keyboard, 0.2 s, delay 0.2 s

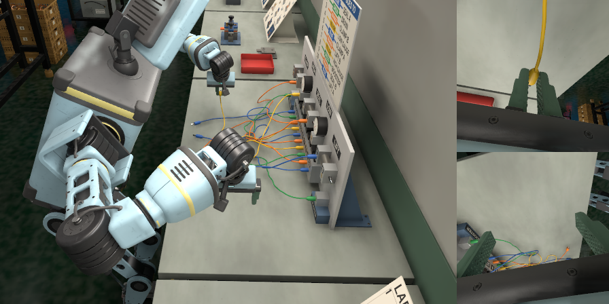R 18 672 700, 0 94 33, -100 0 1, 110. L -15 813 1492, -2 87 50, -100 -1 -1, 13. Base. Camera 912, 1 60 80, 100 -2 0

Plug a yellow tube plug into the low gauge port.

L> d27 r16 s45 e11 x13
